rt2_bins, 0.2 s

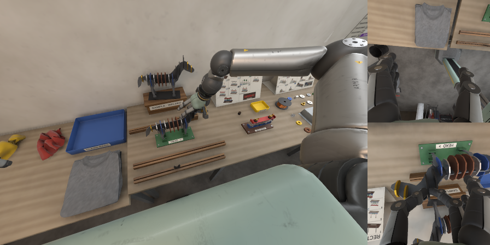R 543 -200 255, 32 12 -94, -3 99 12, 0, tips 0 -10 144, 23 78 145, 0 7 146, -23 79 145. L 340 445 460, 0 0 -100, 0 -100 0, 126, tips 0 76 145, 23 -74 147, 0 -74 147, -23 -74 147. Base. Head -16 53. Camera 125 -20 754, 57 -17 -80, -28 -96 0

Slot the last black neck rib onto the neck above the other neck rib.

0 128 128 128 128 128 128 252 128 128 128 128 128 128 128 130 128 128 128 128 128 128 128 128 128 128 0 128 128 128 128 128 128 128 128 128 128 128 128 128 128 128 128 128
